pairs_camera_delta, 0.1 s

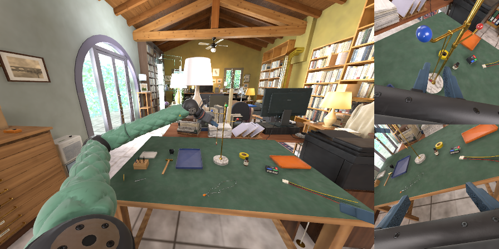R 427 208 292, -14 19 97, 97 22 10, 110. L 168 -1 769, 72 44 53, 47 26 -84, 26. Camera 491, 0 -96 -29

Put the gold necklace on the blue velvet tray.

R: position x=+0 y=+0 z=+0 rotation rx=+0.1 ry=+0.0 rz=+0.0 | L: position x=+16 y=+8 z=+9 rotation rx=+0.0 ry=-1.0 rz=-0.3
